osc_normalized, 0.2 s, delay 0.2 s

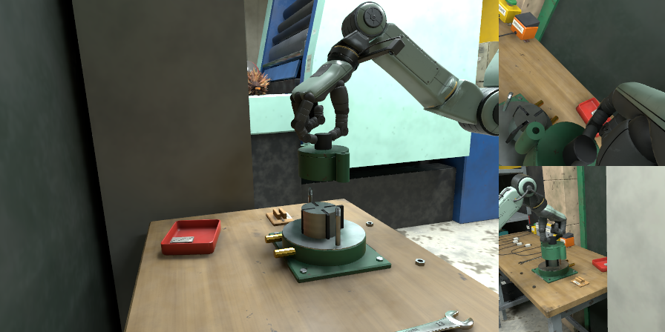R 657 0 1005, -1 0 -100, 96 27 -1, 15, tips 22 32 129, 23 79 131, 8 54 75, -13 51 67. Camera 896 643 1110, -14 -97 -21, -99 15 -5

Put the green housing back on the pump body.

[0.073, 0.195, -0.008, -0.007, 0.006, -0.110, 1.00, 0.000, 0.000, 0.000, 0.000, 0.000, 0.000, 0.000, 0.000, 0.000, 0.000, 0.000, 0.000]
